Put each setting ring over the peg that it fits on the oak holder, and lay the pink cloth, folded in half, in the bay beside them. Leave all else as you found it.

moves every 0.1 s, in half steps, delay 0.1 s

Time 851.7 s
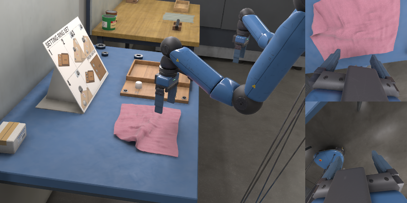C526 R628658716500600500548500588094e648613640 L524658563500600500548500588094e585623516

hold
B501498502
B502493507
B505485514
B508477522
B510470529
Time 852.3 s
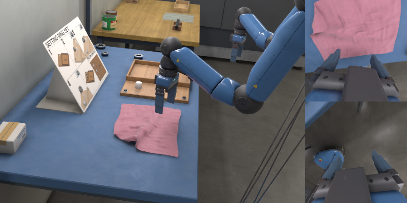C526 R623658719500600500546500589094e647613643 L524658563500600500545500589094e586623518

B512464535
B515458540
B517453545
B519449550
B521445554
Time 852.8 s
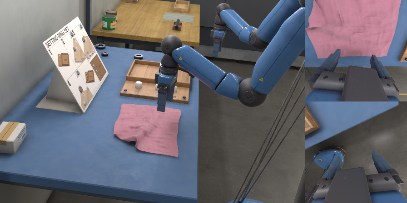C526 R598658737500600500531500595094e634613664 L525658568500600500531500595094e592623531

B523441558
B524439561
B524437562
B524436563
B524436563
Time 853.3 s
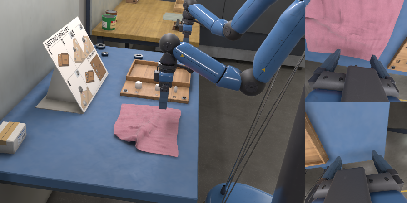C526 R556658756500600500509500600094e608613692 L523658574500600500509500600094e597623553

B524437563
B524438561
B523440559
B522443556
B520447552
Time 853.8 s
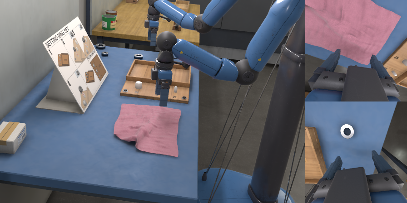C526 R514658763500600500487500599094e575613714 L521658579500600500487500599094e598623577

B518451548
B515457543
B513462537
B511468531
B508475524
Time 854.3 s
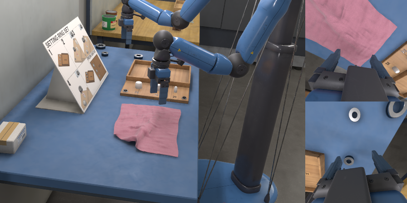C526 R478659763500600500469500595094e547613725 L518658582500600500469500595094e594623594

B506482517
B504489511
hold
hold
hold
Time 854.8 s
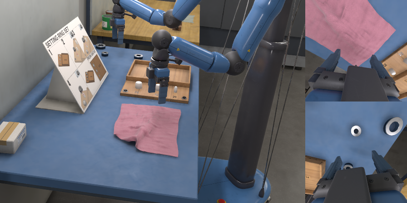C526 R466659761500600500464500593094e538613728 L517658583500600500464500593094e592623600

hold
hold
hold
hold
hold
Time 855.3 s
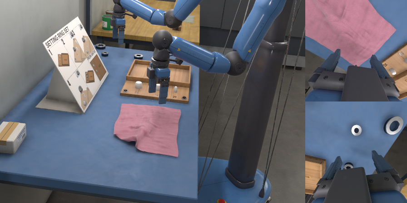C526 R466658761500600500464500593094e538613728 L517658583500600500464500593094e592623599

hold
R495502497500506502497
R485508495501514506490
R477514493500518508500
R471516492500522510484
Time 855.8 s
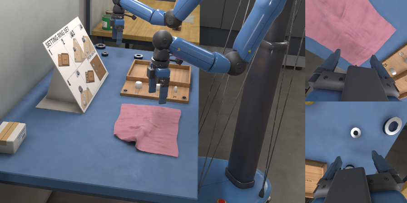C526 R464660760497600500470499596094e538613727 L517658583500600500464500593094e592623600

R469516492500524510500
R469516492500524510492
R469514492500526512500
R471514492498526512494
R471516492498524512500
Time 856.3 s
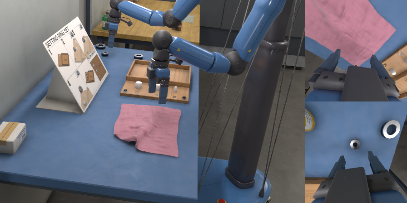C526 R455664758487599502494498600066e536613726 L517658583500600500464500593094e592623600

R469516492498522512497
R475512493498520510500
R483508495499514506500
R491504496499508504500
hold
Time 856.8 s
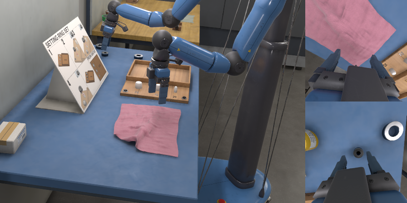C526 R449668756480598503512500599063e535612725 L517658583500600500464500593094e592623600

R502500500
hold
hold
hold
R501514506
R502528511
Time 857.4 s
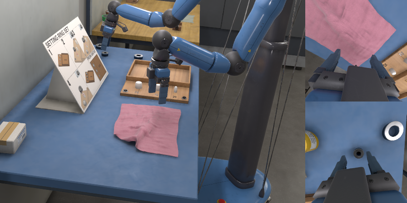C526 R449668756479598503513500599063e535612725 L517658583500600500464500593094e592623600

R502536511
R502538509
R501536504
R500528500
R500514498
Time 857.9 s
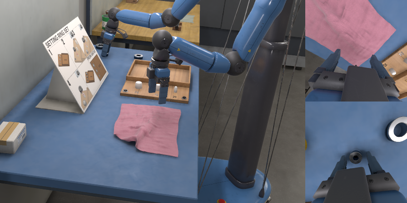C526 R449679758479598503513500599063e535611726 L517658583500600500464500593094e592623600

hold
R502500500
R502500500500500500464
hold
hold
hold
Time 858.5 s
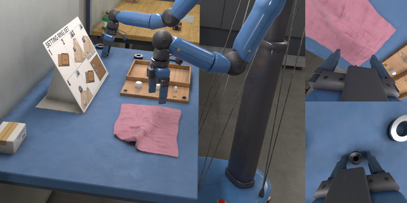C526 R449680758479598503513500599063e535612726 L517658583500600500464500593094e592623600

hold
hold
hold
hold
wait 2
R500476500
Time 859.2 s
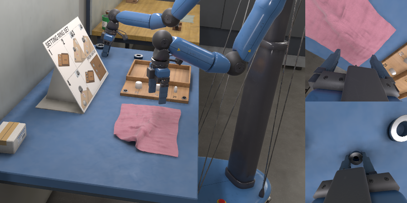C526 R449680758479598503513500599038e535612726 L517658583500600500464500593094e592623600

R500450500
R503428495500498500500
R511420486
R530438461500496500500
R552464435500492498500
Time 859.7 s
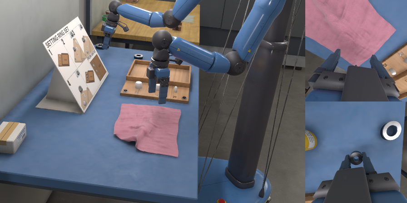C526 R450668757479598503512500599038e537613725 L517658583500600500464500593094e592623600

R563486421500490498500
R566496415498490500500
R568500414498490500500
R568502414500490500500
R568502414500490498500
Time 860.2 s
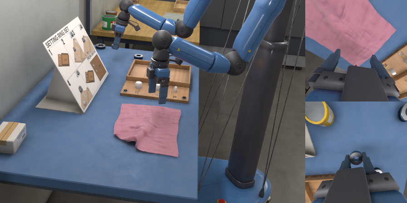C526 R466661736479598501503500600038e554623715 L517658583500600500464500593094e592623600

R568502416498490498500
R566502415498490500500
R566502413500490500500
R568502414500490500500
R568502416498490500500
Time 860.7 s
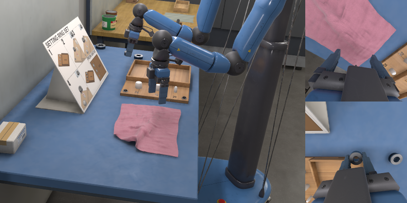C526 R483661715479598500495499600038e573627707 L517658583500600500464500593094e592623600

R568502416498490500500
R566502413498490500500
R566502413498490500500
R568502416498490498500
R568502416498488498500
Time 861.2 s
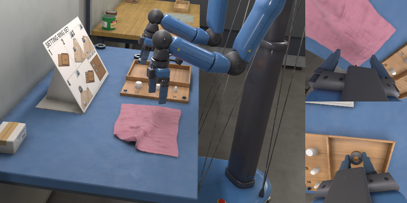C526 R503662688479598497485499599038e590628708 L517658583500600500464500593094e592623600

R566502413498488500500
R566502413500490500500
R566502415500490500500
R566502415498490500500
R563502419498490500500
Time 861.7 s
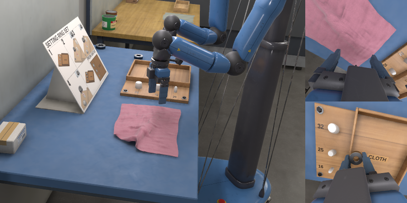C526 R522662665480598496475499597038e594627715 L517658583500600500464500593094e592623600

R552502435498492500500
R538502453498494498500
R522500474
hold
hold
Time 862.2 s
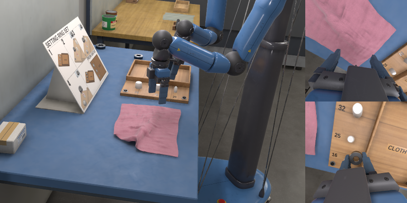C526 R534663650480598494469500595038e590627716 L517658583500600500464500593094e592623600

hold
R514502482
R527506467
R535510458
R534514460
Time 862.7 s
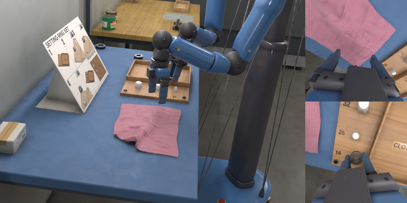C526 R537663646481598494469500595038e588627716 L517658583500600500464500593094e592623600

R524522474
R508530491
R502532500
R500528500
R501528496
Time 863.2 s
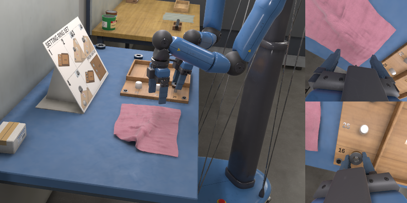C526 R542671641480598494469499595038e587627715 L517658583500600500464500593094e592623600

R500526498500500500517
R500514498
hold
hold
hold
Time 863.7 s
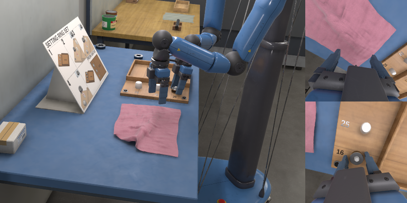C526 R542676640480598494469500595055e587627716 L517658583500600500464500593094e592623600

hold
R500500500
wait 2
R500478500
R500454500
R500438502
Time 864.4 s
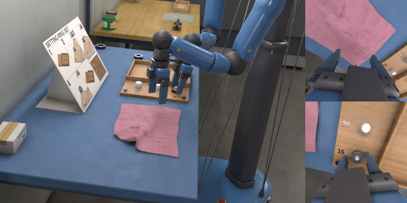C526 R542674640480598494469500595055e587627715 L517658583500600500464500593094e592623600

R496432509
R483444535500504500500
R469466563500508500503
R459486582500510500500
R456498589500510500505
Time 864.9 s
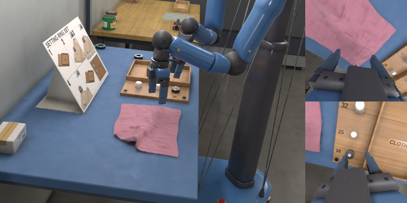C526 R537658650480598494473500596055e589627716 L517658583500600500464500593094e592623600

R455502593500510500500
R455504593502510500507
R457504591502510500500
R459504592502512500500
R459504594502512502500
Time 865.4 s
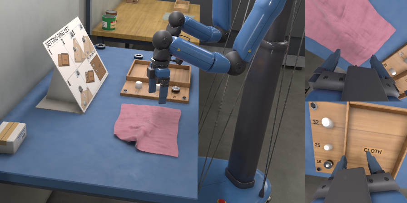C526 R525659676481598496482501598062e600625718 L517658583500600500464500593094e592623600

R458504596502510502503
R458504596502510500500
R461504594502510500500
R462504597502512500500
R462504597502512500504
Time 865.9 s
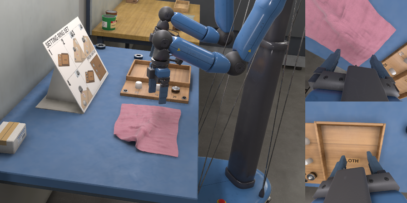C526 R514660702480598498492501600065e602626709 L517658583500600500464500593094e592623600

R464502597502510500500
R466504597502510500500
R466504599502512500500
R466504599502512500504
R468504598502510500500
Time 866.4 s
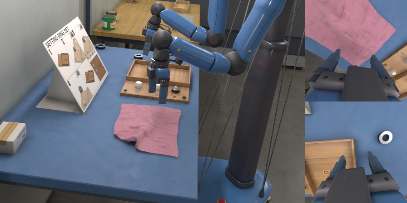C526 R505660726480598500501501600069e590628705 L517658583500600500464500593094e592623600

R470506598502510500500
R471512594502510500500
R475522585500510500500
R482532558
R490536531502504500500
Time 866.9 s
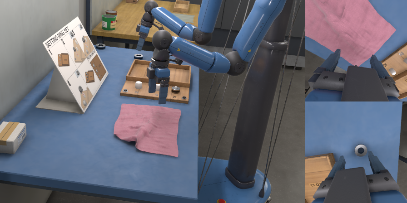C526 R497664753480598501511501599073e575627711 L517658583500600500464500593094e592623600

R496524511
hold
hold
hold
R502514502
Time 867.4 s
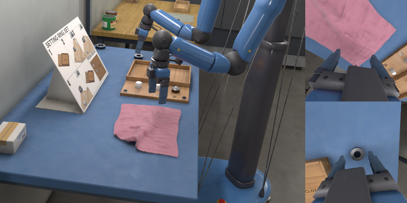C526 R496669755480598502512500599073e574627712 L517658583500600500464500593094e592623600

R504528503500500502500
R504534503
R502534500
R502532500
R500528500
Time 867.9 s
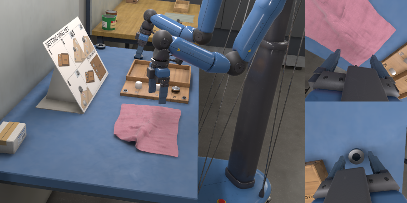C526 R497677756479598502512501599073e575627711 L517658583500600500464500593094e592623600

R500514500
hold
hold
R500500500502500500466
hold
hold
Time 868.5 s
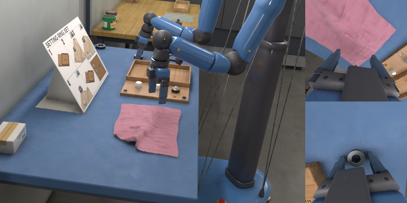C526 R497679756479598502512500599073e576628711 L517658583500600500464500593094e592623600

hold
hold
hold
hold
hold
